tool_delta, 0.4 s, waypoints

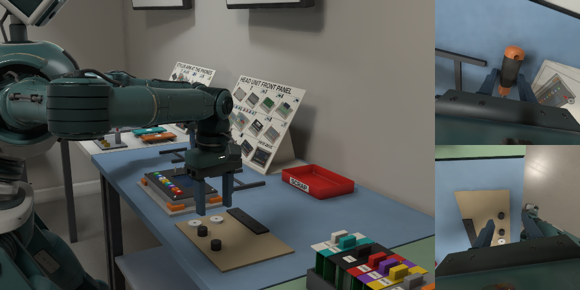R -8 378 882, 0 100 -1, -78 0 -63, 57. L -71 491 1715, -1 100 1, 87 0 49, 43. Base. Camera 507, 0 27 96, 100 0 0

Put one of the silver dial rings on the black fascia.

R464469509500500413501 L500499458 B500500500
